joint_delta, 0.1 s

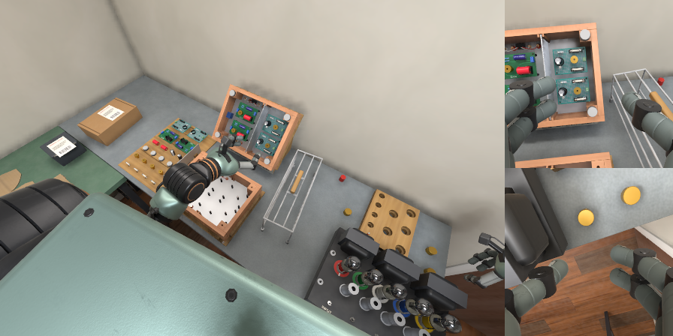R joints 14 40 80 39 -97 19, 470 -500 954, -1 0 -100, 90 -43 -1, 37, tips 0 -28 145, 12 27 146, -12 27 146. L joints -26 16 140 14 -44 85, 471 219 1121, 90 -20 -38, -25 -96 -10, 59, tips 0 39 146, 12 -37 147, -12 -37 147. Torso joints 859. Base. Camera 116 30 1609, 51 24 -83, 43 -90 0

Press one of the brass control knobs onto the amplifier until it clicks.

R500469474470530703501t500500500i500500500m500500500 L500500500500500500501t500500501i500500500m500500500
